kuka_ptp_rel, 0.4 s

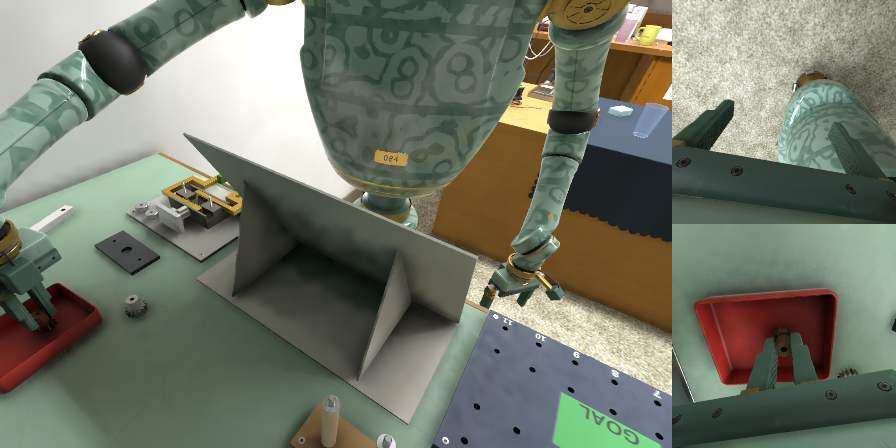R joints 54 47 -55 56 93 -92 -52, 516 -463 838, 0 0 -100, -99 13 0, 17. L joints -33 25 -12 87 30 -52 57, 79 334 587, 0 0 -100, 51 -86 0, 110. Torso joints 382. Base. Camera 741 16 1277, -78 -15 -61, -22 97 4

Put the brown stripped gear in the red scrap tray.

R: PTP_REL {A1 -0.22, A2 -0.68, A3 -0.02, A4 -1.24, A5 -0.58, A6 0.93, A7 -0.91}
R: GRIP(0.1)
